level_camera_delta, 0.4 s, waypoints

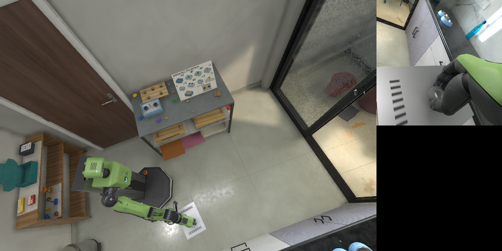R -209 1412 -85, 1 100 -9, 94 -4 -33, 25, tips 15 27 124, 24 67 125, 6 67 125, -10 43 56. Base. Camera 2447, -14 90 42, 99 16 0

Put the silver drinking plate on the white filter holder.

R499499500500500500485t502529489i498484495m500486495r500500500 B373498519
